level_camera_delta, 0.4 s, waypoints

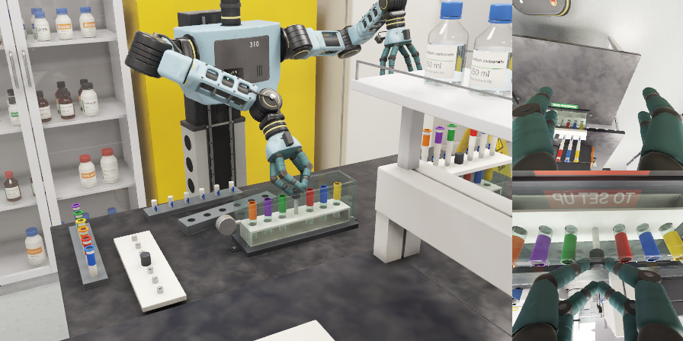R 87 484 1086, 33 75 -58, 89 -5 44, 13, tips 19 -15 129, 19 15 130, -19 5 131, -19 -5 131. L 461 322 1631, 14 97 -22, 84 0 54, 112, tips 19 66 131, 19 -66 131, -19 -66 131, -19 66 131. Base. Camera 615, -1 38 93, 100 3 0

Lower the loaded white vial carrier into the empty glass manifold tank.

R500500500502501500514t500491501i500508500m500514501r500485501 L499500500500500500500 B500500500
